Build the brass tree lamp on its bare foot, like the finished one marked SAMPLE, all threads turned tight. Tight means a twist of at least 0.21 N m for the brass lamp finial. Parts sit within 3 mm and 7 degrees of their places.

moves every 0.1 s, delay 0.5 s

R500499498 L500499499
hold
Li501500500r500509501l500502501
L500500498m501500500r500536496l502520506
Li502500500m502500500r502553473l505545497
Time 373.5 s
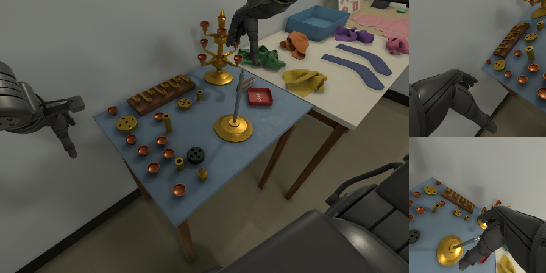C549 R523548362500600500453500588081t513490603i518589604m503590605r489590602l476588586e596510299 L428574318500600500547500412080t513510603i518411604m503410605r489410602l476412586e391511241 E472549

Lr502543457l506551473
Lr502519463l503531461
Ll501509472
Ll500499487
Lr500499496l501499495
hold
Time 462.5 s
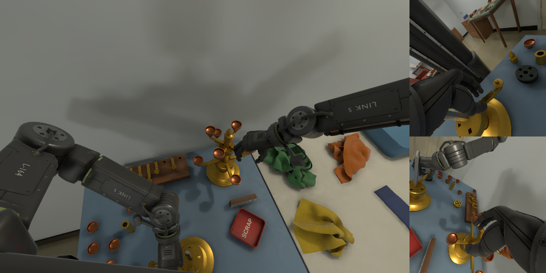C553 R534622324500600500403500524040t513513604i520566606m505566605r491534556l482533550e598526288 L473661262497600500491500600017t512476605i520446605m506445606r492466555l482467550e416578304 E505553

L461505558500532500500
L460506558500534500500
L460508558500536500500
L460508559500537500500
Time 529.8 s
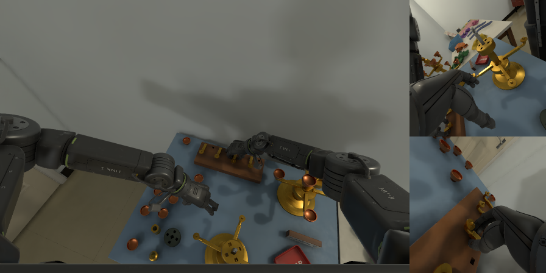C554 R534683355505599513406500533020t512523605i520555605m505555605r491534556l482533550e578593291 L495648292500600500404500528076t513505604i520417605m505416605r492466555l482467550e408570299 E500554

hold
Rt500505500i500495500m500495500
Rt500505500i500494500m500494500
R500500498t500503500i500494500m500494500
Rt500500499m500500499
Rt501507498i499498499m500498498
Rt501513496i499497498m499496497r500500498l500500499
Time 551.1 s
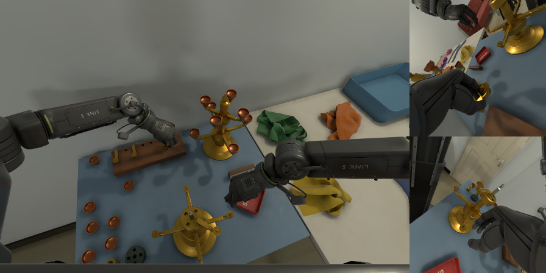C554 R525633292500600500403500475020t513523605i520556605m505556606r492534555l482533550e612561281 L468639344504599514406499535007t512472604i521452606m505453605r491465547l482465543e402568296 E500554

L512474453499547500500e520461520
L512474452499546501500e527456522
R500499499e499500501 L512474450499546501500e531451521
Re499499502 L512473447499546501500e536448520
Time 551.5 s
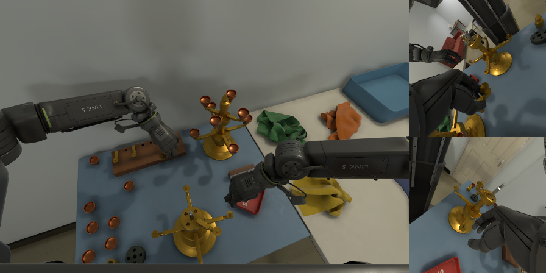C554 R525633292500600500403500475020t513523605i520556605m505556606r492534555l482533550e612561281 L472630329510599510436499576007t512472604i521452606m505453605r491465547l482465543e402564297 E500554

L513474444498545501500t502489496m500506497r500499499e542448517
L514474440498543501500e548450514
L513481443499538501500e548460511
L510492450499530501500e541474508
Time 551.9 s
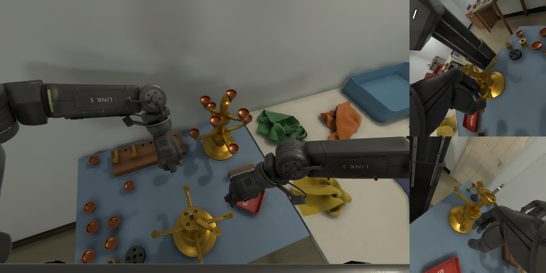C554 R525633292500600500403500475020t513523605i520556605m505556606r492534555l482533550e612561281 L476622314513599504481498598007t512472604i521452606m505453605r491465547l482465543e407553303 E500554

L507503463499520500500e531493507
L503512478499511500500e520505506
L501513490
L499510496
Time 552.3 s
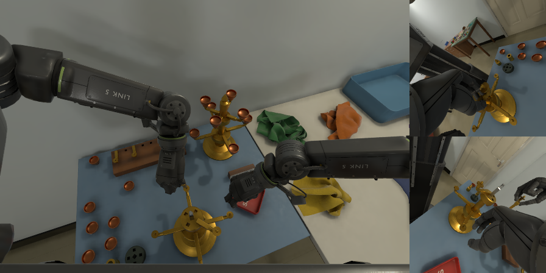C554 R525633292500600500403500475020t513523605i520556605m505556606r492534555l482533550e612560281 L480614296513599497530499596007t513473604i521452606m506453605r491464547l482465543e419536308 E500554

hold
hold
hold
hold
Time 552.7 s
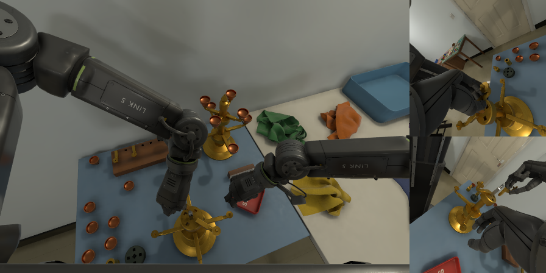C554 R525633292500600500403500475020t513523605i520556605m505556606r492534555l482533550e612561281 L482615286511599494550500587007t513473604i521452606m506453605r491464547l482465543e430531311 E500554

hold
hold
hold
hold
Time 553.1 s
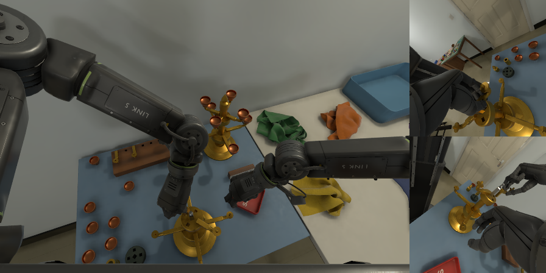C554 R525634292500600500403500475020t513523605i520556605m505556606r492534555l482533550e612561281 L482617285511599494551500586007t513473604i521452606m506453605r491464547l482465543e431533311 E500554

hold
L500498499497502502500
L500498499495504503500
L500497500493506504500e514504503
L500498500493506505500t503488497i498507497e516501503
L500500499495505504500e516498502
L500503499e513497501
Le509496500
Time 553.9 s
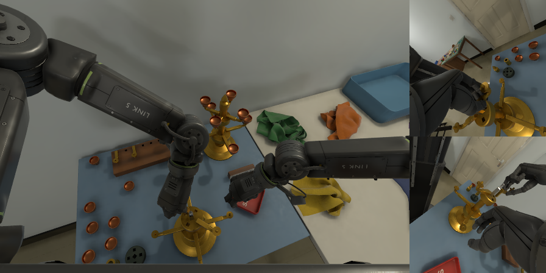C554 R525634292500600500403500475020t513523605i520556605m505556606r492534555l482533550e612561281 L482617285510599492551501586007t513473604i521452606m506453605r491464547l482465543e432533312 E500554

hold
hold
hold
Lt500488496m499504498
